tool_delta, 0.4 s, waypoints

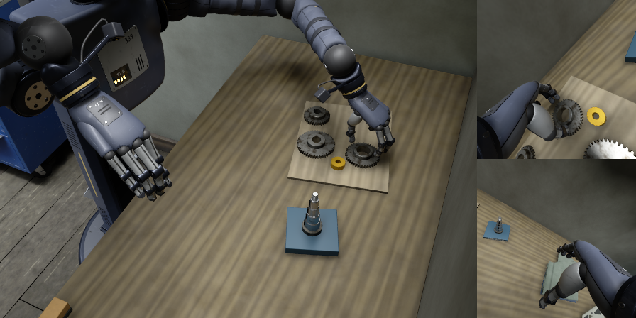R -188 534 508, 0 100 0, 80 0 -60, 96, tips 15 -12 123, 21 106 124, 4 106 125, -13 107 122, -28 104 102. L 269 829 840, 0 100 0, -78 0 63, 57, tips 15 -11 124, 24 -83 125, 6 -83 125, -10 -41 66, -22 -40 60. Base. Camera 1683, -4 72 70, 100 5 0

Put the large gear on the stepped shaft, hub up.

R500500500 L500500521500500500485t500492500i500509500m500509500r500500500l500500500 B500500500
